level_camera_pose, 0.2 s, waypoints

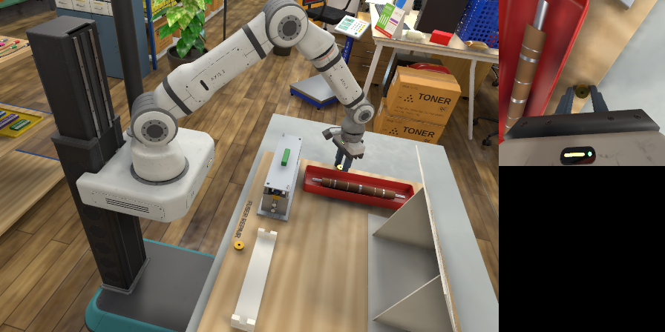R 367 706 895, 1 100 1, -34 0 94, 33. Base. Camera 733, 5 63 78, 100 -7 0
R592676474501600501466500594033 B500500500

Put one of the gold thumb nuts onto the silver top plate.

R592676474501600501466500594015
